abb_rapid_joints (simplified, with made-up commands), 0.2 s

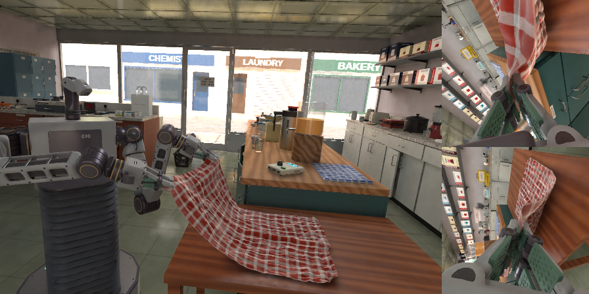R joints 87 19 -81 80 -71 29 79, 678 197 991, 29 90 -33, -33 -23 -92, 2. L joints 24 4 11 138 -45 -104 -89, 462 506 991, 43 78 -45, -39 -29 -87, 2. Torso joints 159. Camera 1437 -129 1295, -80 56 -21, 56 83 5
T_ROB_R: MoveAbsJ [86.9,18.8,-80.7,79.7,-70.9,29.2,78.9], v10, fine, tool0;
T_ROB_R: g_MoveTo 1.9;
T_ROB_L: MoveAbsJ [24.0,3.6,11.4,138.3,-44.9,-103.5,-89.1], v10, fine, tool0;
T_ROB_L: g_MoveTo 1.9;
Set_torso [158.8];

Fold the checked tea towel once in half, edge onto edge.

T_ROB_R: MoveAbsJ [92.5,17.8,-81.5,79.7,-71.2,30.2,86.0], v300, fine, tool0;
T_ROB_R: g_MoveTo 0.2;
T_ROB_L: MoveAbsJ [34.1,6.7,15.7,134.8,-38.9,-107.2,-97.4], v300, fine, tool0;
T_ROB_L: g_MoveTo 0.5;
Set_torso [157.7];
